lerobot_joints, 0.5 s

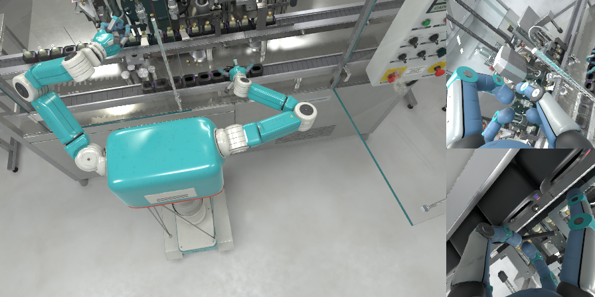R joints 20 79 -25 136 -158 61 -110, 486 -357 1006, 88 1 -47, 47 0 88, 6, tips 0 -8 110, 79 0 120, 0 11 111, -87 0 116. L joints 125 53 -36 108 -102 81 -36, 322 24 1511, 75 -63 -17, -65 -75 -11, 6, tips 0 0 123, 19 0 91, 0 -20 91, -19 0 91. Torso joints 438. Camera -507 -191 2317, 40 -3 -92, -16 -99 -4
{"right_j1.pos": 20.4, "right_j2.pos": 79.0, "right_j3.pos": -25.1, "right_j4.pos": 136.0, "right_j5.pos": -157.9, "right_j6.pos": 60.8, "right_j7.pos": -110.0, "right_grip.pos": 4, "right_thumb_x.pos": 0.0, "right_thumb_y.pos": -8.0, "right_thumb_z.pos": 109.7, "right_index_x.pos": 79.2, "right_index_y.pos": 0.0, "right_index_z.pos": 119.8, "right_middle_x.pos": 0.0, "right_middle_y.pos": 11.0, "right_middle_z.pos": 111.4, "right_ring_x.pos": -87.1, "right_ring_y.pos": 0.0, "right_ring_z.pos": 116.1, "left_j1.pos": 124.8, "left_j2.pos": 53.1, "left_j3.pos": -35.7, "left_j4.pos": 108.4, "left_j5.pos": -101.6, "left_j6.pos": 81.5, "left_j7.pos": -36.5, "left_grip.pos": 5, "left_thumb_x.pos": 0.0, "left_thumb_y.pos": 0.1, "left_thumb_z.pos": 123.0, "left_index_x.pos": 19.4, "left_index_y.pos": 0.0, "left_index_z.pos": 90.9, "left_middle_x.pos": 0.0, "left_middle_y.pos": -19.7, "left_middle_z.pos": 91.3, "left_ring_x.pos": -19.5, "left_ring_y.pos": 0.0, "left_ring_z.pos": 90.9, "t1.pos": 437.6}

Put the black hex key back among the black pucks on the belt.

{"right_j1.pos": 19.1, "right_j2.pos": 80.4, "right_j3.pos": -23.9, "right_j4.pos": 137.7, "right_j5.pos": -157.7, "right_j6.pos": 61.0, "right_j7.pos": -109.0, "right_grip.pos": 6, "right_thumb_x.pos": 0.0, "right_thumb_y.pos": -11.4, "right_thumb_z.pos": 111.8, "right_index_x.pos": 80.0, "right_index_y.pos": 0.0, "right_index_z.pos": 119.9, "right_middle_x.pos": 0.0, "right_middle_y.pos": 10.4, "right_middle_z.pos": 111.4, "right_ring_x.pos": -87.8, "right_ring_y.pos": 0.0, "right_ring_z.pos": 115.8, "left_j1.pos": 124.8, "left_j2.pos": 53.1, "left_j3.pos": -35.7, "left_j4.pos": 108.4, "left_j5.pos": -101.6, "left_j6.pos": 81.5, "left_j7.pos": -36.5, "left_grip.pos": 5, "left_thumb_x.pos": 0.0, "left_thumb_y.pos": 0.3, "left_thumb_z.pos": 123.1, "left_index_x.pos": 19.8, "left_index_y.pos": 0.0, "left_index_z.pos": 91.3, "left_middle_x.pos": 0.0, "left_middle_y.pos": -19.8, "left_middle_z.pos": 91.2, "left_ring_x.pos": -19.8, "left_ring_y.pos": 0.0, "left_ring_z.pos": 91.3, "t1.pos": 437.6}
